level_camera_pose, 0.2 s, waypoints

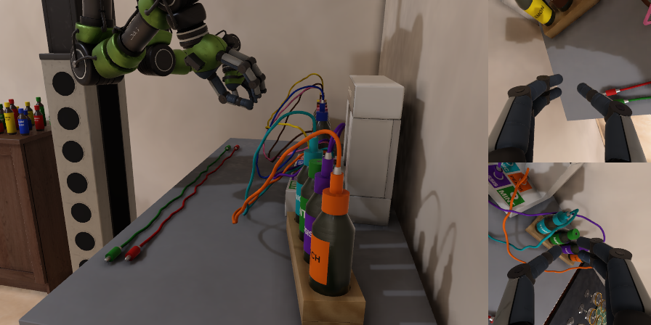R 14 88 732, 74 64 -19, 46 -70 -55, 23, tips 0 -20 146, 12 19 146, -12 20 147. L 24 209 1506, 55 82 18, -53 50 -68, 22, tips 0 20 146, 12 -19 147, -12 -19 147. Base. Camera 396, 0 29 96, 100 0 0
R504522433574564481546430445023t500500500i500500500m500500500 L506552627555582518447550432022t500500500i500500500m500500500 B500500500

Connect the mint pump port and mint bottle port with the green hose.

R493527417569565470544428446023 L503557626550585517434550443022t500500501
